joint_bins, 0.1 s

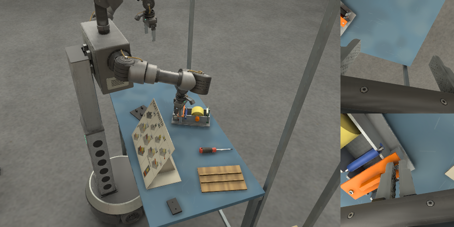R joints 78 31 -110 113 -70 -19 42, 413 -210 939, 0 0 -100, -77 -63 0, 7. L joints 136 24 -96 130 -71 40 -160, 361 140 1333, 0 0 -100, 0 100 0, 110. Torso joints 900. Base. Camera -248 -1452 2124, 33 69 -64, 91 -42 0

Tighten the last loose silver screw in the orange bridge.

128 128 128 128 128 128 174 0 128 128 128 128 128 128 128 255 128 128 128 128
